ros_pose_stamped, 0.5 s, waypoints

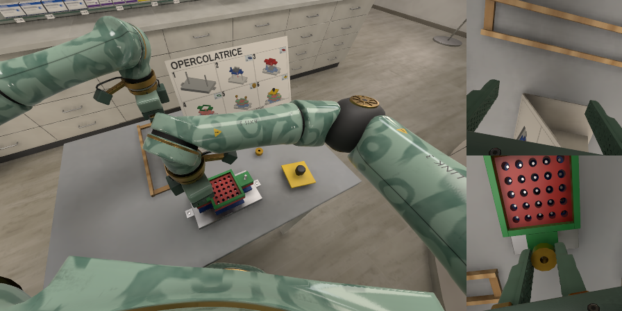R 302 106 94, 0 -1 -100, -80 -59 1, 26. L 480 245 149, 0 0 -100, 87 50 0, 100. Base. Camera 141 7 497, 58 5 -81, 8 -100 0
right_pose: {position: {x: 0.3016, y: 0.1063, z: 0.0936}, orientation: {x: 0.893, y: -0.451, z: 0.002, w: 0.004}}
right_gripper: {position: 0.0255}
left_pose: {position: {x: 0.4797, y: 0.2446, z: 0.1493}, orientation: {x: -0.500, y: -0.866, z: -0.001, w: 0.002}}
left_gripper: {position: 0.1000}
base: {forward: 0.0000, left: 0.0000, turn_left: 0.000}

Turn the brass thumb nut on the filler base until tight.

right_pose: {position: {x: 0.3010, y: 0.1060, z: 0.0924}, orientation: {x: 0.732, y: -0.682, z: 0.002, w: 0.005}}
right_gripper: {position: 0.0358}
left_pose: {position: {x: 0.4797, y: 0.2440, z: 0.1494}, orientation: {x: -0.497, y: -0.868, z: -0.003, w: 0.002}}
base: {forward: 0.0001, left: 0.0003, turn_left: -0.001}
